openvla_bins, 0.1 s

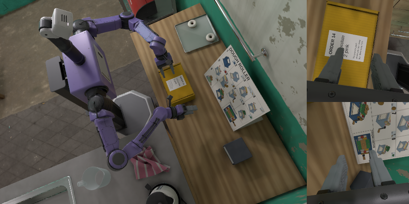R 229 45 1285, 91 -9 40, 32 -44 -84, 40. L 90 -173 1337, 32 68 67, -93 37 7, 50. Base. Camera 1410, -18 -30 -94

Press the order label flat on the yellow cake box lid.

128 128 128 128 128 128 109 126 117 121 128 128 128 136 128 128 128
